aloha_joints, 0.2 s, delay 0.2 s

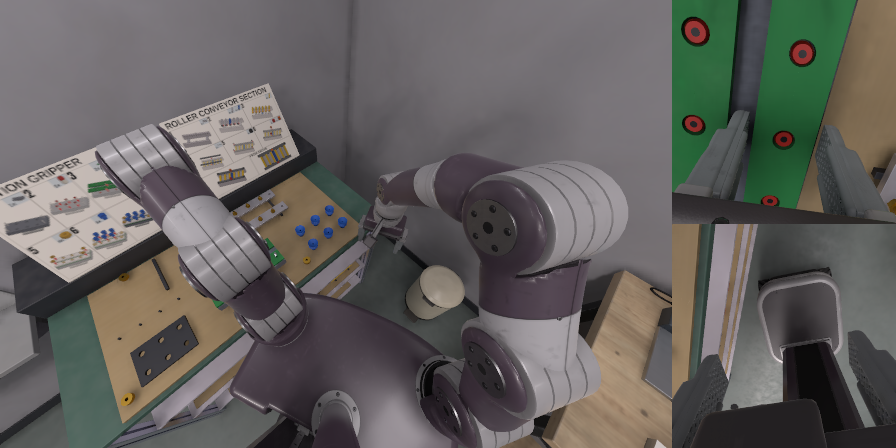R joints -38 19 10 110 0 42 38, 348 36 1062, 0 0 -100, 0 -100 0, 94. L joints 67 11 40 114 0 14 -93, 167 444 940, 0 0 -100, 43 90 0, 52. Torso joints 768. Base. Camera 7 29 1631, 51 21 -83, 38 -92 0
[1.176, 0.196, 0.704, 1.997, 0.005, 0.248, -1.624, 0.55, -0.662, 0.331, 0.166, 1.913, 0.000, 0.732, 0.662, 1.00, 0.768, 0.000, 0.000, 0.000]

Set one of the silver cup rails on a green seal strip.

[1.162, 0.151, 0.666, 2.014, 0.001, 0.314, -1.607, 0.55, -0.661, 0.331, 0.166, 1.914, 0.000, 0.732, 0.660, 1.00, 0.768, 0.000, 0.000, 0.000]
